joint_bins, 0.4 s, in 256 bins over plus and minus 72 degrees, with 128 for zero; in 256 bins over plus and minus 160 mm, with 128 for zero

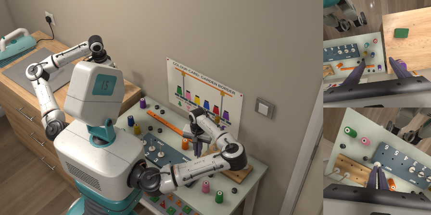R joints 110 48 -114 112 99 -78 48, 425 -217 133, 0 -1 -100, -21 98 -1, 6. L joints 125 58 -100 100 109 -103 34, 442 310 326, 8 -1 -100, 14 99 0, 90. Torso joints 364. Base. Camera -547 -761 1554, 57 43 -70, 56 -83 -6

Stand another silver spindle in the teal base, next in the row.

126 104 132 132 130 133 155 0 128 128 128 128 128 128 128 179 129 128 128 128
